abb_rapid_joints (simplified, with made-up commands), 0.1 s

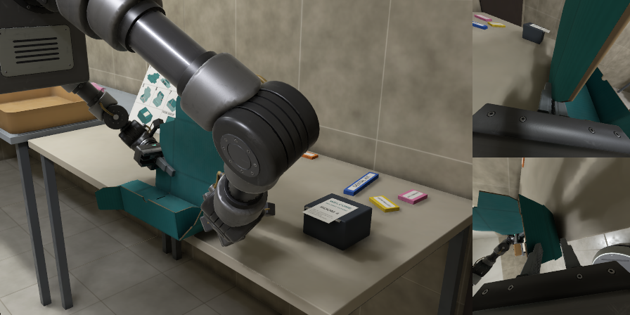R joints 23 61 -90 105 16 5 -68, 369 -236 870, 50 73 -47, 0 -54 -84, 36. L joints 48 30 -102 60 -2 48 -133, 491 101 852, -1 -95 -30, -99 -2 10, 3. Torso joints 890. Base. Camera -260 -966 1353, 64 69 -34, 73 -68 0
T_ROB_R: MoveAbsJ [23.2,61.3,-90.3,105.1,16.2,5.4,-68.5], v10, fine, tool0;
T_ROB_R: g_MoveTo 35.8;
T_ROB_L: MoveAbsJ [48.4,30.1,-102.4,60.5,-2.2,47.6,-132.5], v10, fine, tool0;
T_ROB_L: g_MoveTo 2.7;
Set_torso [889.9];
Set_base [0.0,0.0,0.0];

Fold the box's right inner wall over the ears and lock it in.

T_ROB_R: MoveAbsJ [26.3,59.8,-89.3,111.2,12.6,-4.1,-68.9], v300, fine, tool0;
T_ROB_R: g_MoveTo 36.0;
T_ROB_L: MoveAbsJ [48.2,31.5,-103.9,64.1,0.6,43.8,-137.8], v150, fine, tool0;
T_ROB_L: g_MoveTo 0.4;
